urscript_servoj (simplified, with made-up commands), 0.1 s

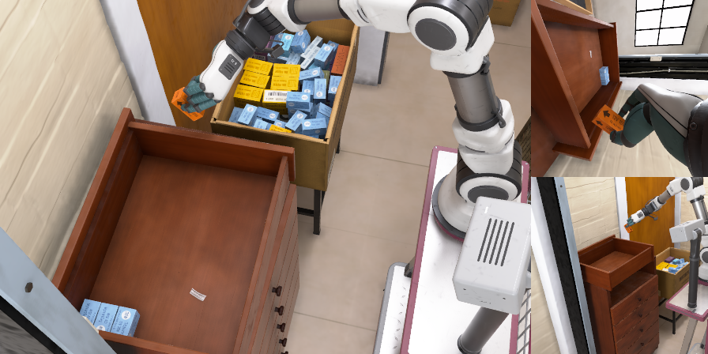R joints -4 15 -21 109 -97 -62 2, 876 -76 1135, 79 15 -60, -13 99 7, 14, tips 15 26 124, 15 68 125, 6 44 66, -10 41 59. Camera 468 647 2175, 18 -48 -86, -97 -25 -6
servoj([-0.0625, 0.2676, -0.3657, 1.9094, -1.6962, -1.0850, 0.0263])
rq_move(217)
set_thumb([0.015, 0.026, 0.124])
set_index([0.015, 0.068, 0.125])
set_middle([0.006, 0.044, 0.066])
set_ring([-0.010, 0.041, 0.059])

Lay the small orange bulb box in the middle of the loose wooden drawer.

servoj([-0.1320, 0.2707, -0.3256, 1.8747, -1.7638, -1.0588, 0.1516])
rq_move(254)
set_thumb([0.015, 0.033, 0.123])
set_index([0.015, 0.061, 0.124])
